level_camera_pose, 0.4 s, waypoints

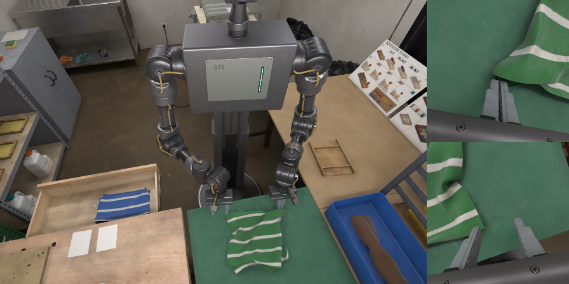R -8 976 401, 1 97 -24, -100 0 -3, 50. L 265 998 433, 3 97 -24, -99 0 -13, 2. Base. Camera 1864, -3 77 63, 100 4 0
R498744350501597476400500497050 L566749358503597476401500487002 B500500500

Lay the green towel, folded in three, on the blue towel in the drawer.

R498744351500597476400500497050 L566749353503597477401500487000
